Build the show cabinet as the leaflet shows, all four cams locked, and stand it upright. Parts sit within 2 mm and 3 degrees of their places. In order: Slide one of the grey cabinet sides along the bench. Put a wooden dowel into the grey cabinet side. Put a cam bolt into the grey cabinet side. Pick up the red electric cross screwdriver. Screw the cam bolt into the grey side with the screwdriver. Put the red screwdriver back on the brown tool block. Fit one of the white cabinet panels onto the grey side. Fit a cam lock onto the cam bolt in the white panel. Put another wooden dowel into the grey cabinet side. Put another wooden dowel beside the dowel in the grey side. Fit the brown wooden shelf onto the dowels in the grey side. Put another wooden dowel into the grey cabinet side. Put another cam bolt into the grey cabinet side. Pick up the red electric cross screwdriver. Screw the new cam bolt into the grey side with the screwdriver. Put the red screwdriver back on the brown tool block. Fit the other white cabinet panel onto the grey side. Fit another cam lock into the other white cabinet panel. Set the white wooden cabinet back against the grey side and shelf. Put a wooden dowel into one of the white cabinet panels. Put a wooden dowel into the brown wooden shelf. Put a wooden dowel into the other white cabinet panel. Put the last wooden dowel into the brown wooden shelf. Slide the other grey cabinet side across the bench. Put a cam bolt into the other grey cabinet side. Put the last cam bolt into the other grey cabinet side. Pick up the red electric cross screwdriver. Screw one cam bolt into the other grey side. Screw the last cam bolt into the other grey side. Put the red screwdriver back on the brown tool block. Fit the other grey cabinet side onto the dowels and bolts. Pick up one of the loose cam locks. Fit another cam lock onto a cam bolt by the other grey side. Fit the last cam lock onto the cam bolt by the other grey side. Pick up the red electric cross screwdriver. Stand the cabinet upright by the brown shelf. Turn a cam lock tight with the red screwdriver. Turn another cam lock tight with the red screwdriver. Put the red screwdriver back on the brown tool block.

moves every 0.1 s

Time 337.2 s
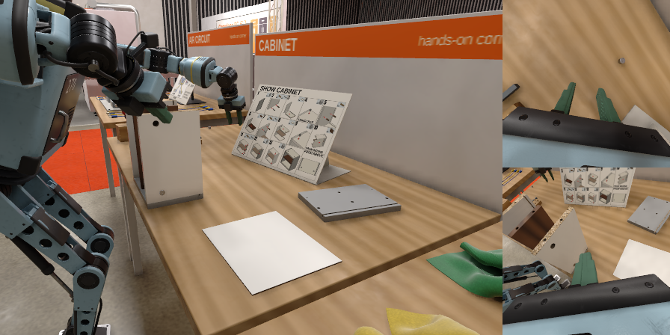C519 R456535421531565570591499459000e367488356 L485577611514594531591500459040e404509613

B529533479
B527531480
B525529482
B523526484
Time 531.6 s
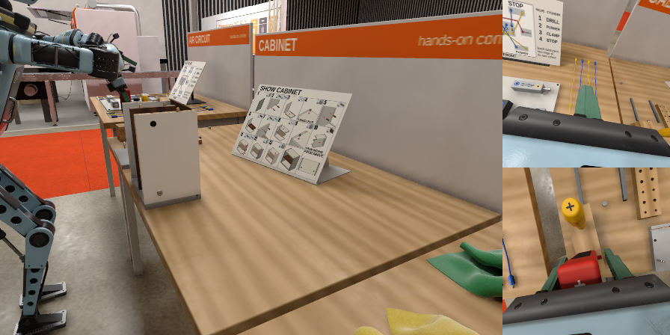C519 R363559618530594517550500414066e375510536 L346517708580550534539500408000e225491696

R500499499
R498492498
R494482497
R490469495
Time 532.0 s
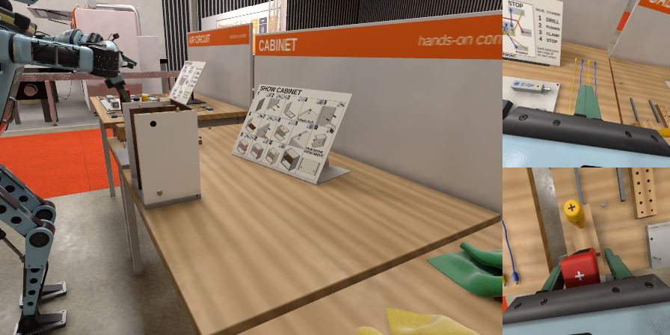C519 R362555617530594517550500414066e375508536 L346517708580550534539500408000e225491696

R488461493
R489466493e502481502
R492476495
R496488498
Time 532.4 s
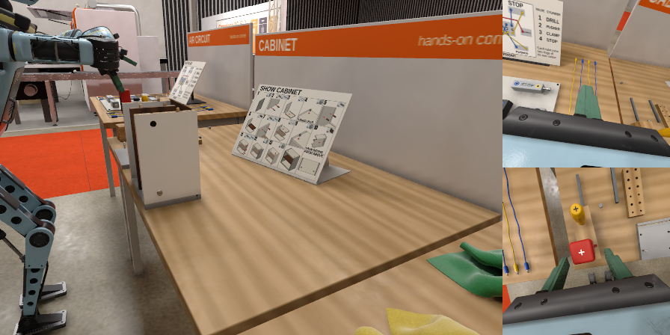C519 R358541614530594518550500414066e376501537 L346517708580550534539500408000e225491696

hold
R500500500
hold
R501499499500500500540
R503493498
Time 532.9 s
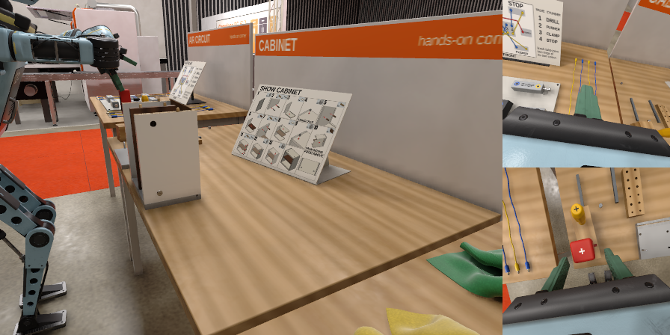C519 R357540614530594517550500414070e376501537 L346517708580550534539500408000e225491696

R506486495499500501500
R512476489499500503500e506475486
R518470483498500505500e508470479
R525475477498501506500e509482473
